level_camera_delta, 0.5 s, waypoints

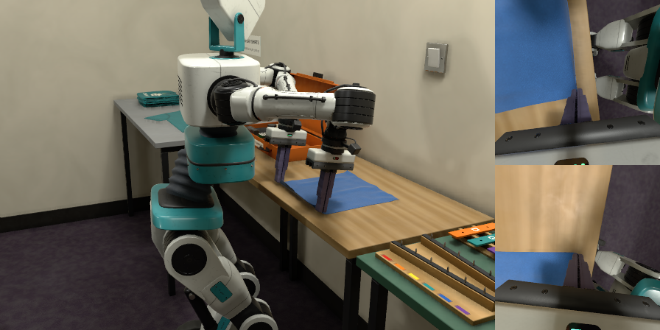R 207 555 1357, -15 99 -5, -92 -16 -36, 2. L 102 555 1611, -14 99 -7, -92 -16 -37, 2. Base. Camera 576, 0 30 95, 100 1 0

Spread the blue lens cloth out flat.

R500500500499499499518 L500500500500500500520 B500500500
